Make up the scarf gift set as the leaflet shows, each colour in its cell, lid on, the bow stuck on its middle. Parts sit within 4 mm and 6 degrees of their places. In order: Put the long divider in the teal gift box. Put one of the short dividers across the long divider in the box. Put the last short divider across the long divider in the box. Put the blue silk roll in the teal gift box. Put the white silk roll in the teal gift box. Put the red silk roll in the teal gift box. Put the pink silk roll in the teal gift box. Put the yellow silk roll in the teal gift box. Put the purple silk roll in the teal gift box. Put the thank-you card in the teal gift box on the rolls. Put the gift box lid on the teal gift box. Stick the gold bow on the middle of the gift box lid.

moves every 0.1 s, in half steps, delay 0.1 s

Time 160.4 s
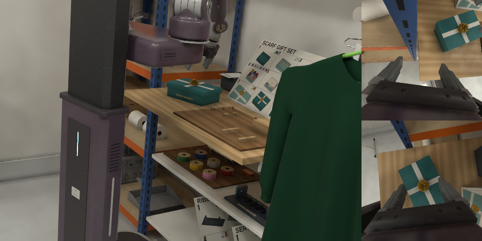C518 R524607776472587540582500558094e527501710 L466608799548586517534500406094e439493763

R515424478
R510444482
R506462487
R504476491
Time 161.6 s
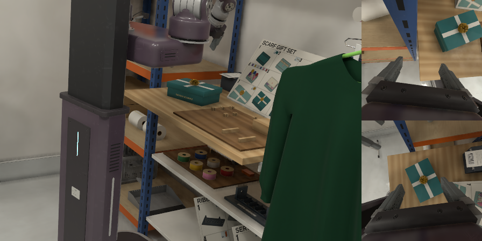C518 R527590772472587539581500558094e527490704 L466608799548586517534500406094e439493763

hold
hold
hold
hold
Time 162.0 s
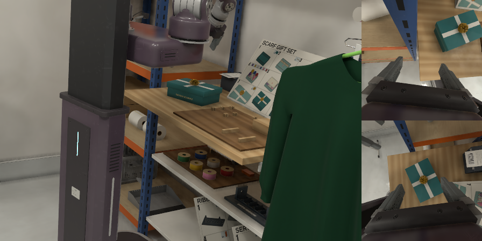C518 R527590772472587539581500558094e527490704 L466608799548586517534500406094e439493763

done
